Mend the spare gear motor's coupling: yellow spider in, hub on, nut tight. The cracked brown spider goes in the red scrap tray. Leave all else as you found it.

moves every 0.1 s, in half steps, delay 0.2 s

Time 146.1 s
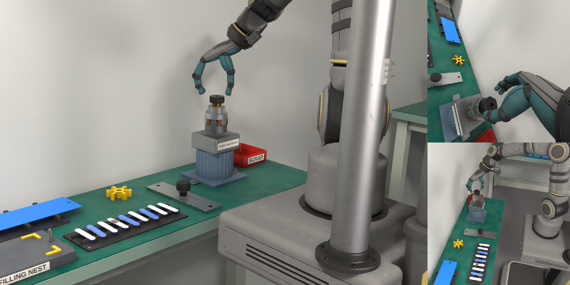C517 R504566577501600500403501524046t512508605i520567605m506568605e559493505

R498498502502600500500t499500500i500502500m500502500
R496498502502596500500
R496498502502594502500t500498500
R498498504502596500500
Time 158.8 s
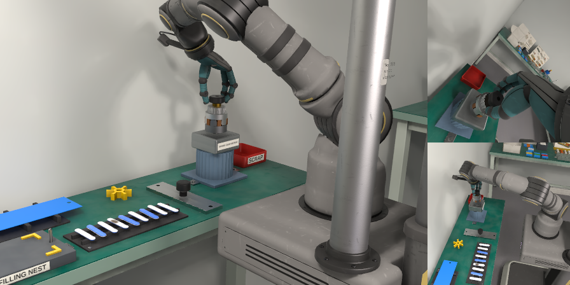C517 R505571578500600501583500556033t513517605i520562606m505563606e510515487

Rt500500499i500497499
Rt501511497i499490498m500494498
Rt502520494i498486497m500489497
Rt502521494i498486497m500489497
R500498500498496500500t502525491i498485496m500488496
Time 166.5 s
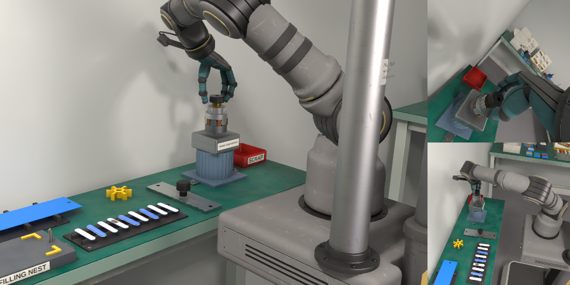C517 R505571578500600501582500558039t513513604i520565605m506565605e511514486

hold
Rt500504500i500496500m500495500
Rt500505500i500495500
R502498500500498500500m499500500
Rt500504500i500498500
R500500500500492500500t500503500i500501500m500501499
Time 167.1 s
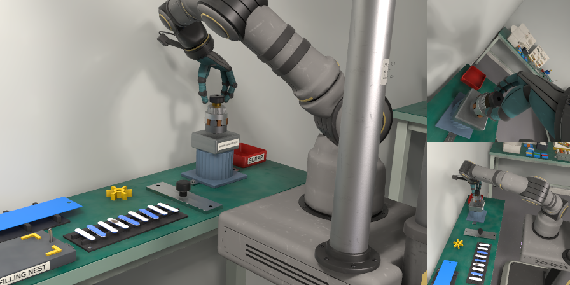C517 R505571578500600500583500556035t513516604i520562605m506564606e510515487

R500500502500484500500t500503500
R500500502500460500500t500503500
R500498502500432500500t500501500
R500498500500400500500t500505499i500496500m500497500
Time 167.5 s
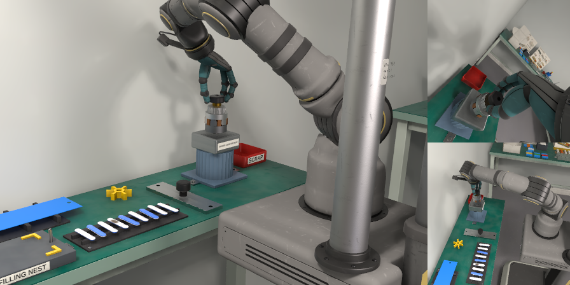C517 R505571578500600501581500559032t513519604i520562605m505565605e511514486

R500498500500378500500t500512497i499493499m500494499
R502500498500366500500t501519495i499490498m500491498
R502500500500364500500
R502502500500376500500t499518494i499492498m500491497
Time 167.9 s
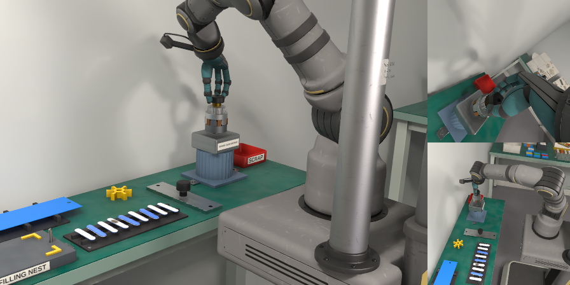C517 R504570578500600500542500591028t514521604i520559605m505563605e523504482

R502504502500390500500t498518494m499491497
R504506502500402500500
R504504504500406498500t497519494m500492498
R504502506500404500500i500494499
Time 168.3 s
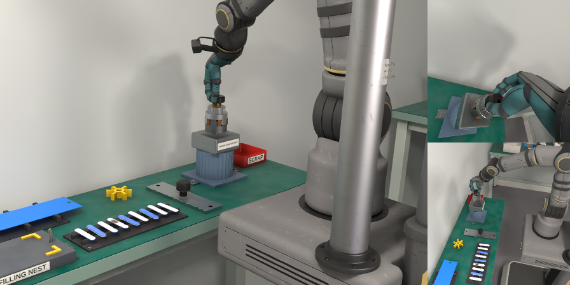C517 R504570577500600500469500595023t516523604i519556605m505561604e550492490

R502502506500400500500
R502502508500388502500t495518494
R500502508500374502500
R500500508500364502500e569546631
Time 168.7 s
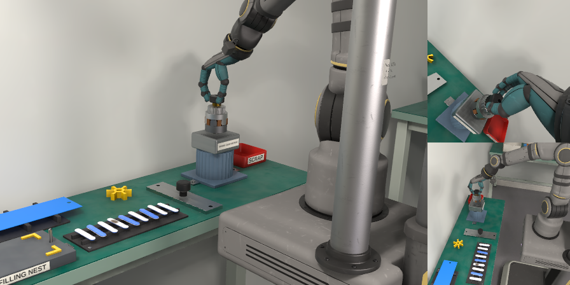C517 R505570576501600500428501570022t517523604i520555605m505560604e557492498

R500500510500358502500t493519494i500498499m500494499e559564641
R500500510498358502500m500496499e535578639
R500502510498358502500t496519494i499497499m500495499
R498502510498358500500m500495498
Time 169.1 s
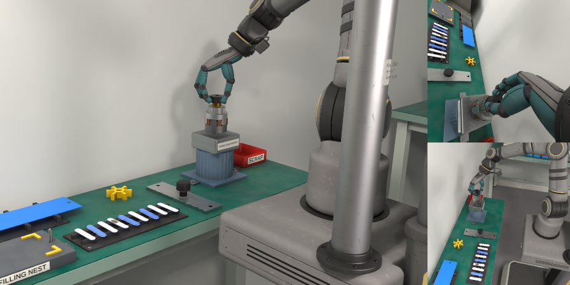C517 R505570576501600500400501504021t519522604i520553604m505558604e567498517

R496502510500366500500
R494502508500404500500
R494502506500448500500t491517495
hold
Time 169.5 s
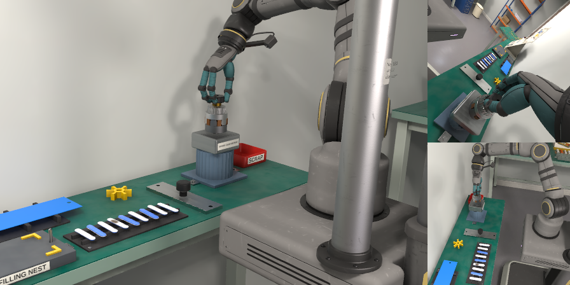C517 R506570577500600500437501422020t524524603i520554604m505558604e565512537

Ri499494498
hold
hold
Re490498498
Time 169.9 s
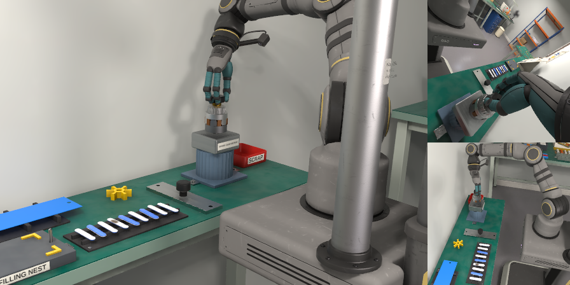C517 R507570577500600500456501410019t525525603i520555604m505559604e562516541

Re478490490
Re468482483
Re460478481
Re458478479
Re458482481
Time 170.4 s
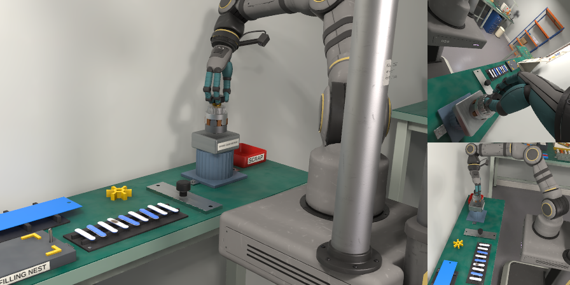C517 R507570577501600500456501410019t525525603i520555604m505559604e559514539

Re458486481
Re458490481
Re460492483
R490500504
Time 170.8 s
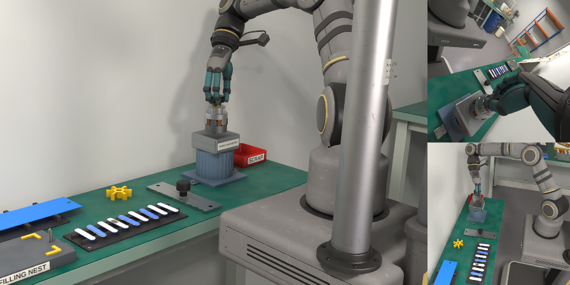C517 R507570577501600500456500410019t525526603i520555604m505559604e553511535

hold
hold
hold
R496502502500500500500
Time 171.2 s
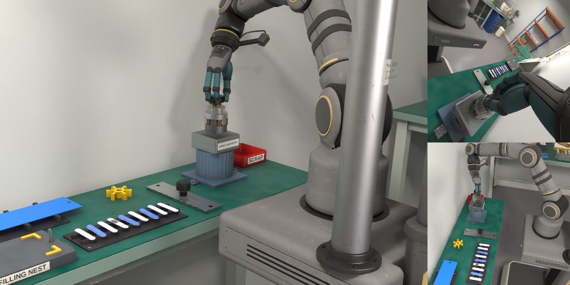C517 R507570577501600500456501410019t525526603i520555604m505559604e548510533

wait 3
Rt494514496
R492500504t496507498i500497499m500497499
R490500504500502502500t500499500i500501500m500499500
R490498504500506502500m500501500
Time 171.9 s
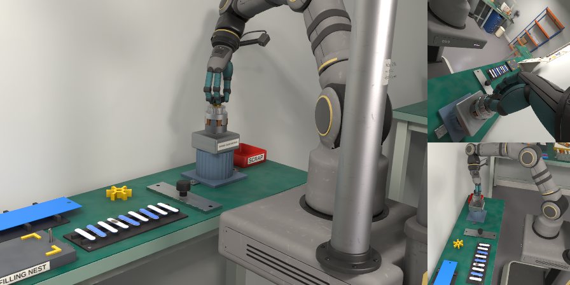C517 R507570577501600500456501410018t525526603i519555604m505559604e548509533

R492498502500516502500t499498500i500502500m500502500
R494498502500540500500t497499500i500502500m500503500
R496496500500570500500t497498500i500503500m500504500
R496496500500600502500t492492501i500506500m500505500
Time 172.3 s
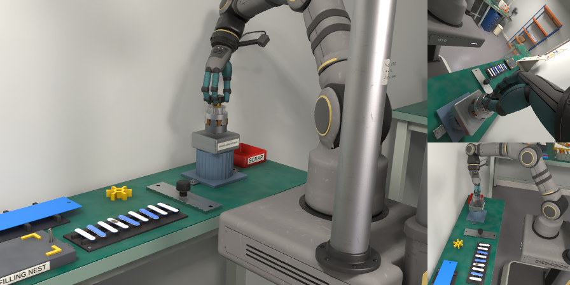C517 R506571577500600500453500412023t528523603i520557604m505560604e548509533

R498496500500624502500t490491502i500505501m500503501
R498496500500636502500t488491501i500504501
R500498502500640500500t485495500
R500498502500642500500t492500500i500501500
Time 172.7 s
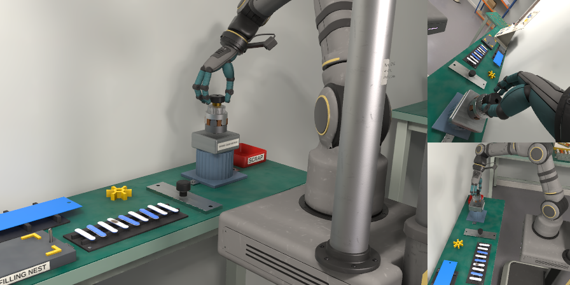C517 R505570577501600500411501454038t520514604i520563605m505565605e552502524

R500498502500640502500t498502500
R500498502502626502500
R500498502502612500500t502502500
R500498504502600500500
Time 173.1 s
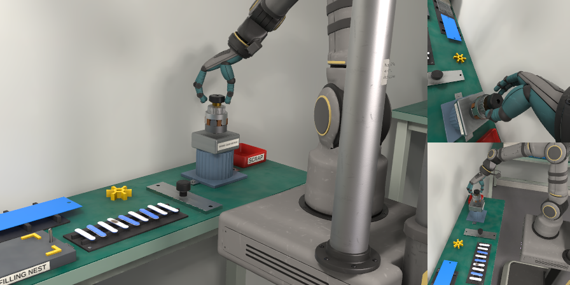C517 R505571577501600499406501534040t511512605i520565605m505565605e556494506

R498498504502590500500
R496496504502582502500
R494496504502578500500
R496496504502582500500
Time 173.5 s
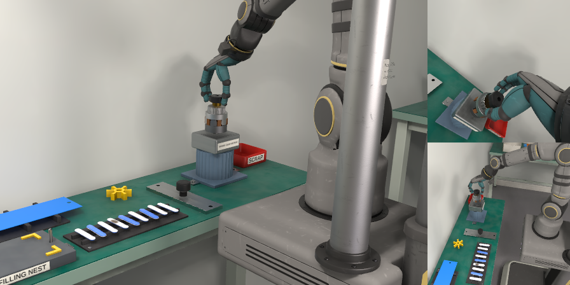C517 R505571577501600499441501581039t512513604i520565605m505565605e557492496

R498498504502592500500
R500496506504602500500
R502498508504614500500
R502496508504626500500
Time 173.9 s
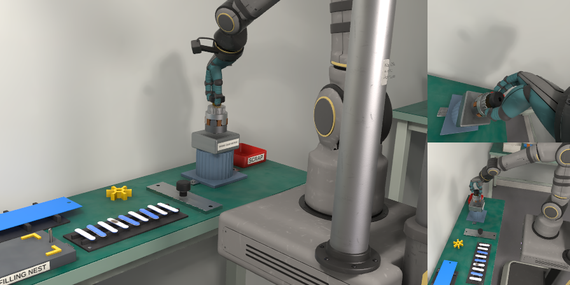C517 R505571577500600498478502598039t512513604i520565605m505565605e556492495

R502498506504636500500
R502498504502640498500
R502500502500610498500
R502502500500566496500
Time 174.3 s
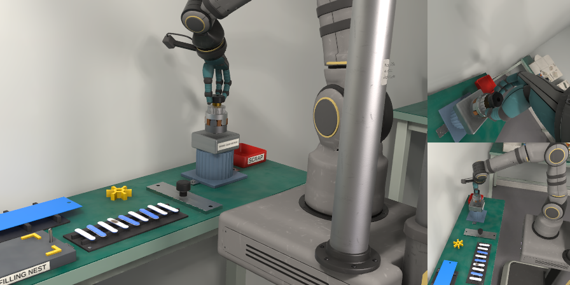C517 R505570578499600500555501583039t512513604i520565605m505565605e550494505

hold
hold
hold
R500500500
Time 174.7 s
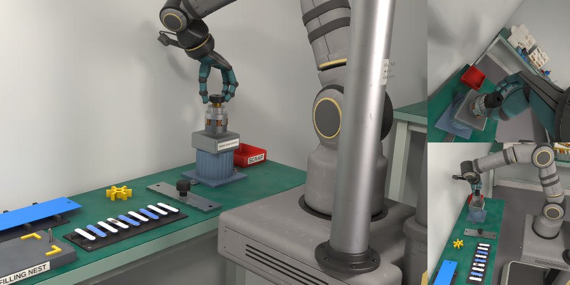C517 R505570578500600501583499556039t512513604i520565605m505565605e542499514

Rt500504500i500496500m500496500
Rt500505500i500495500m500495500
hold
R500500500500498502500t500505500i500495500m500501500
R500500500500496502500t500504500i500501500
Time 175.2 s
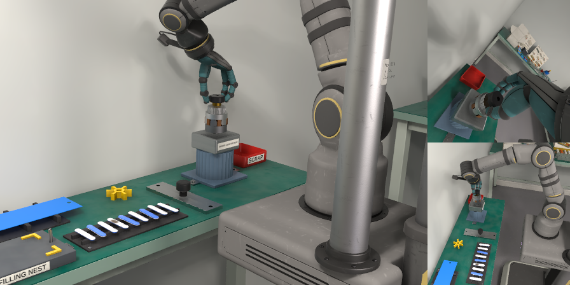C517 R505570578501600500583499556033t512517605i520561605m505563605e542499514

R500500500500492500500t501500500i500499500m500499500
R500500502500480500500t501507498i499495499m500494499
R500500502500454500500t501513497i499491498m500491498
R498498500500426500500t501517495i499490497m500491497
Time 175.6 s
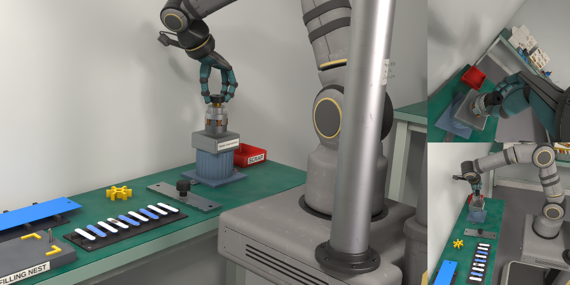C517 R505570578500600501581499558031t513519605i520561605m505564605e543498513

R498498500500396500500i499491498
R498498498498378500500t501518495i499491498m500491497
R498498498498370500500t501518495
R498500498500374500500t501519495i499491498m500490498
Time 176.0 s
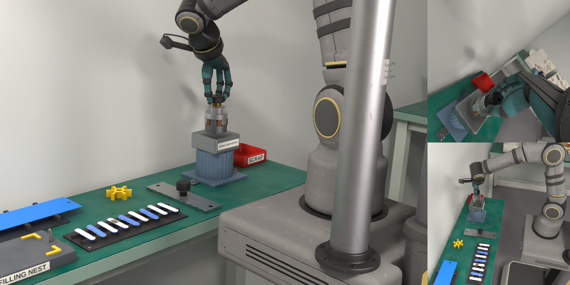C517 R505570578500600500547500588027t513520604i520558605m505561605e548495507

R498500498502388500500
R498498500502404502500
R498498502502414500500m500490497
R500500502502418500500
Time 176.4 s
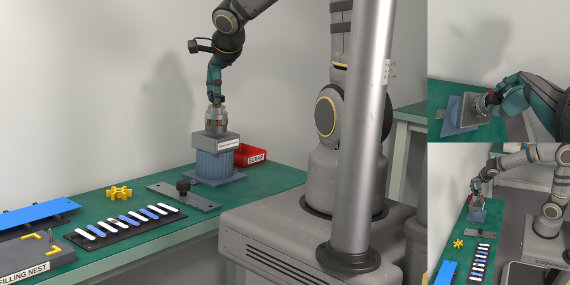C517 R505570577501600499479501598027t512521604i520558605m505562605e556492496

R500500502500420500500
R498500502500418500500
R498500502500414502500
R496500502500398502500
